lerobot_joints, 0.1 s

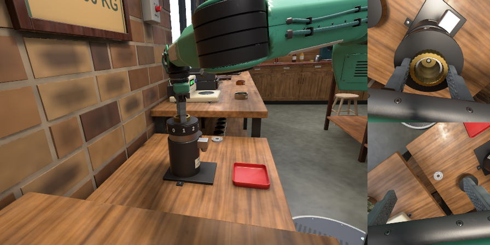R joints 107 17 -79 110 111 -98 96, 424 19 467, 0 0 -100, 0 100 0, 110. L joints 76 65 -82 107 83 -88 89, 548 375 226, 0 1 -100, -73 68 0, 58. Torso joints 696. Camera 119 901 429, 59 -74 -32, -79 -61 -6
{"right_j1.pos": 107.2, "right_j2.pos": 16.8, "right_j3.pos": -79.4, "right_j4.pos": 110.0, "right_j5.pos": 111.0, "right_j6.pos": -98.5, "right_j7.pos": 96.3, "right_grip.pos": 100, "left_j1.pos": 76.2, "left_j2.pos": 64.9, "left_j3.pos": -81.6, "left_j4.pos": 106.9, "left_j5.pos": 82.8, "left_j6.pos": -87.7, "left_j7.pos": 89.0, "left_grip.pos": 53, "t1.pos": 696.5}

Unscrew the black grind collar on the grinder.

{"right_j1.pos": 107.2, "right_j2.pos": 16.8, "right_j3.pos": -79.4, "right_j4.pos": 110.1, "right_j5.pos": 110.9, "right_j6.pos": -98.4, "right_j7.pos": 96.4, "right_grip.pos": 100, "left_j1.pos": 75.7, "left_j2.pos": 65.1, "left_j3.pos": -81.1, "left_j4.pos": 107.0, "left_j5.pos": 82.8, "left_j6.pos": -87.5, "left_j7.pos": 116.7, "left_grip.pos": 44, "t1.pos": 697.0}
